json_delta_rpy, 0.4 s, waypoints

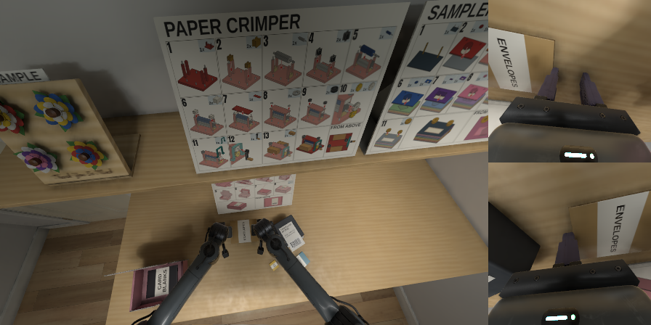R 297 -81 14, 7 0 -100, -8 100 -1, 0. L 282 104 14, 7 0 -100, -9 100 0, 43. Base. Head 0 63. Camera 223 0 946, 45 0 -89, 0 -100 0

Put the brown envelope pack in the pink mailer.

{"right": {"position": {"x": 0.1, "y": 6.7, "z": 11.1}, "rotation": {"roll": 0.3, "pitch": 0.0, "yaw": 0.3}}, "left": {"position": {"x": 0.1, "y": -5.6, "z": 10.2}, "rotation": {"roll": -0.3, "pitch": -0.1, "yaw": -0.2}, "grip": 0.47}, "base": {"forward": -0.1, "left": 0.0, "turn_left": 0.0}}
